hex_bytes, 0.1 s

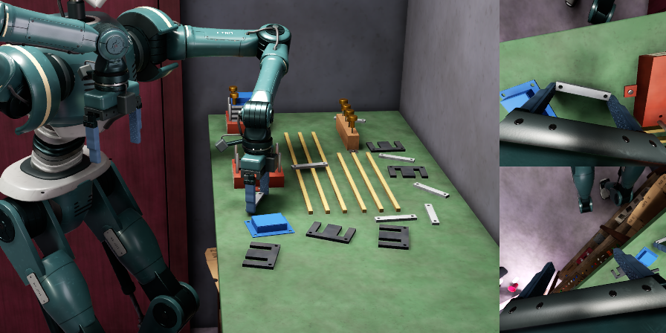R -260 572 1439, 0 100 0, 52 0 86, 110. L 21 804 1692, 1 100 0, 31 0 95, 95. Base. Camera 1623, 0 39 92, 100 0 0

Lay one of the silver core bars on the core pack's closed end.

8008008008008008000007F480772A8008008003F6800800800
